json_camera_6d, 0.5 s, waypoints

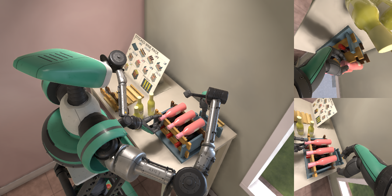R 251 56 1030, 0 71 70, 18 -69 70, 41, tips 15 18 124, 24 75 125, 7 75 125, -10 40 66, -21 39 60. L 71 110 1229, 86 -41 29, -18 -79 -58, 15, tips 19 -34 125, 23 -65 125, 4 -63 123, -10 -40 66, -22 -39 59. Base. Camera 1093, 1 -71 -70
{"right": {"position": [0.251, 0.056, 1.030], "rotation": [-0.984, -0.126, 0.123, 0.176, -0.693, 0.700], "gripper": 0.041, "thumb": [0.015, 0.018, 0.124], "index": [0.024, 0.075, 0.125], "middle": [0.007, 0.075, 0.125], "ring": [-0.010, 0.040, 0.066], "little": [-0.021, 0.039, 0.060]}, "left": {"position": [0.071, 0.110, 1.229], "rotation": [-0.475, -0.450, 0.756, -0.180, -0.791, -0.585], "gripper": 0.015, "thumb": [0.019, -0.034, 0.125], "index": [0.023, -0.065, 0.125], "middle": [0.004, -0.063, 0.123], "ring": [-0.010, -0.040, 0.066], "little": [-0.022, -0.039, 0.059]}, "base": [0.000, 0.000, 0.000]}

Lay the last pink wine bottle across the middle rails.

{"right": {"position": [0.251, 0.056, 1.030], "rotation": [-0.984, -0.126, 0.123, 0.176, -0.692, 0.700], "gripper": 0.041, "thumb": [0.015, 0.019, 0.124], "index": [0.024, 0.075, 0.125], "middle": [0.006, 0.075, 0.125], "ring": [-0.010, 0.040, 0.066], "little": [-0.021, 0.039, 0.060]}, "left": {"position": [0.071, 0.110, 1.230], "rotation": [-0.473, -0.452, 0.756, -0.181, -0.791, -0.585], "gripper": 0.023, "thumb": [0.019, -0.027, 0.124], "index": [0.023, -0.070, 0.125], "middle": [0.004, -0.069, 0.123], "ring": [-0.010, -0.040, 0.066], "little": [-0.021, -0.039, 0.059]}, "base": [0.000, 0.000, 0.000]}
